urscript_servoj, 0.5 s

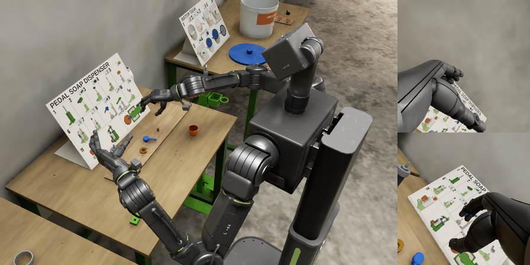R joints 67 28 -73 102 28 -47 47, 593 41 1024, 39 27 -88, 70 53 48, 42, tips 13 12 105, 20 67 106, 5 67 105, -9 33 56, -18 33 50. L joints -2 31 48 130 85 -54 70, 429 367 1221, 55 -82 16, -83 -56 -6, 81, tips 13 10 103, 18 -89 104, 3 -89 105, -11 -90 102, -24 -88 86. Torso joints 739. Base. Camera -208 862 1934, 42 -61 -67, -81 -59 3
servoj([1.1660, 0.4908, -1.2712, 1.7863, 0.4835, -0.8236, 0.8177]) # right
rq_move(122) # right
set_thumb([0.013, 0.012, 0.105]) # right
set_index([0.020, 0.067, 0.106]) # right
set_middle([0.005, 0.067, 0.105]) # right
set_ring([-0.009, 0.033, 0.056]) # right
set_little([-0.018, 0.033, 0.050]) # right
servoj([-0.0279, 0.5447, 0.8315, 2.2697, 1.4863, -0.9359, 1.2162]) # left
rq_move(0) # left
set_thumb([0.013, 0.010, 0.103]) # left
set_index([0.018, -0.089, 0.104]) # left
set_middle([0.003, -0.089, 0.105]) # left
set_ring([-0.011, -0.090, 0.102]) # left
set_little([-0.024, -0.088, 0.086]) # left
set_torso([0.739])
set_base([0.000, 0.000, 0.0000])

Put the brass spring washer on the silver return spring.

servoj([1.3191, 0.2212, -1.4586, 1.4073, 0.9812, -0.8403, 0.4460]) # right
rq_move(121) # right
servoj([-0.0250, 0.5494, 0.8316, 2.2713, 1.4842, -0.9369, 1.2236]) # left
set_torso([0.737])
set_base([0.000, 0.000, -0.0001])
